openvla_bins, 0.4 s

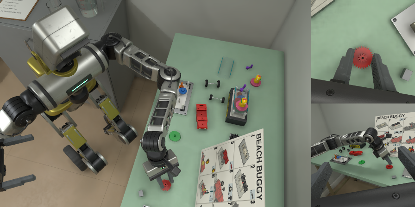R -344 146 676, 95 -22 20, 30 79 -53, 110. L 38 284 899, 22 79 58, -88 41 -23, 30. Base. Camera 961, -1 -52 -85

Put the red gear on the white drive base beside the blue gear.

128 128 128 128 128 128 255 128 138 144 128 132 138 62 128 128 128
